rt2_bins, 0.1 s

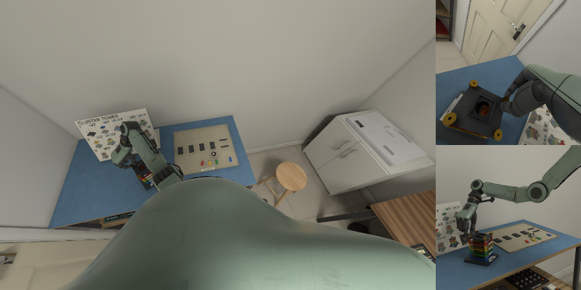R 546 416 159, 1 1 -100, -40 92 0, 4, tips 20 39 149, 21 73 151, 8 52 89, -13 48 80. Base. Camera 99 -13 941, 52 -11 -85, -20 -98 0

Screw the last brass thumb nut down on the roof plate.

0 128 128 127 128 129 102 255 129 132 127 129 124 127 128 128 125 128 128 125 128 128 128
